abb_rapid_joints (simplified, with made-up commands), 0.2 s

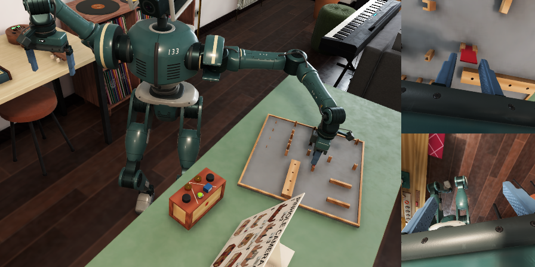R joints -18 139 42 92 -42 100 -148, 393 -276 395, 0 0 -100, 0 -100 0, 110. L joints 69 98 -79 78 -84 82 -127, 299 654 70, -1 -3 -100, 96 -28 0, 38. Torso joints 335. Base. Camera 1289 248 976, -76 -4 -65, -11 99 7
T_ROB_R: MoveAbsJ [-17.6,139.2,41.9,91.8,-42.4,99.6,-147.8], v10, fine, tool0;
T_ROB_R: g_MoveTo 110.0;
T_ROB_L: MoveAbsJ [69.4,98.1,-79.3,78.3,-83.9,81.9,-126.6], v10, fine, tool0;
T_ROB_L: g_MoveTo 37.7;
Set_torso [335.4];
Set_base [0.0,0.0,0.0];

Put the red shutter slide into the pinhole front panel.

T_ROB_L: MoveAbsJ [69.2,98.1,-79.4,78.2,-83.9,81.6,-126.6], v10, fine, tool0;
